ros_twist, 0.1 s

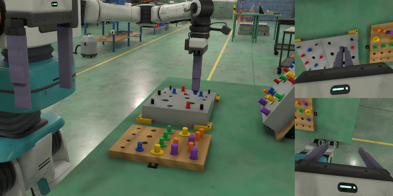R 289 -309 244, 0 0 -100, 0 -100 0, 128. L 481 293 124, 0 -1 -100, 0 -100 1, 7. Base. Camera 618 -824 413, -25 92 -29, 96 27 3

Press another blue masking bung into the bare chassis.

right_twist: {linear: {x: 0.000, y: 0.000, z: 0.000}, angular: {x: 0.00, y: 0.00, z: 0.00}}
right_gripper: {position: 0.128}
left_twist: {linear: {x: 0.058, y: 0.166, z: -0.028}, angular: {x: 0.00, y: 0.00, z: 0.00}}
left_gripper: {position: 0.000}
cmd_vel: {linear: {x: 0.000, y: 0.000}, angular: {z: 0.00}}
